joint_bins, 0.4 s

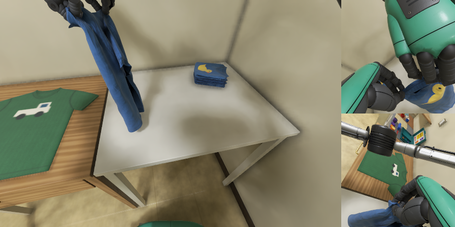R joints 129 3 -71 71 109 -82 -12, 447 156 368, 12 -7 -99, 8 100 -6, 0, tips 15 43 123, 21 56 126, 4 54 125, -13 50 122, -27 52 109. L joints 109 30 -46 60 109 -109 -41, 549 153 355, -6 -9 -99, -2 100 -9, 0, tips 17 -43 123, 21 -58 126, 4 -53 124, -13 -49 122, -27 -51 110. Torso joints 166. Base. Head 0 34. Camera 186 0 406, 68 0 -74, 0 -100 0

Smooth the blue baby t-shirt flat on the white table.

128 128 128 128 128 128 128 0 128 128 128 128 128 128 128 128 128 128 128 128 128 128 128 128 128 128 128 128 128 128 0 128 128 128 128 128 128 128 128 128 128 128 128 128 128 128 128 128 128 128 128 128
